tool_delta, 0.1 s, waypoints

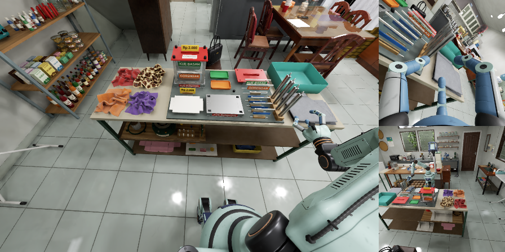R 602 523 396, 15 16 98, 95 -28 -10, 56, tips 0 -36 147, 31 18 146, -31 18 146. Base. Camera 1507, 0 84 55, 100 0 0

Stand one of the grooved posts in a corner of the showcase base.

R496501504502506509501t500500499i500500500m500500500 B500500500
